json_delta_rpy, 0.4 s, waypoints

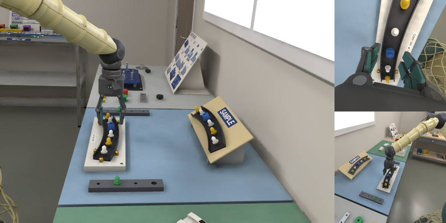R 696 70 941, 0 -1 -100, -95 -30 0, 60. Camera 1125 -989 1391, -20 92 -35, 97 23 6

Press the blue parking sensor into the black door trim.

{"arm": {"position": {"x": -9.6, "y": -15.7, "z": 78.8}}}
